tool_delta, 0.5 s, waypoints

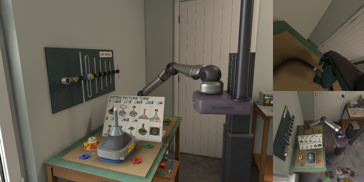R 53 523 1632, 0 100 0, 30 0 96, 6, tips 17 32 105, 18 63 106, 6 44 72, -10 40 64, -21 39 58. Base. Camera 552, -1 18 98, 100 3 0

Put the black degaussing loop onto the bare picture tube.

R502502529500500500507t500495502i499505502m500500501r500500501l500499500 B500500500
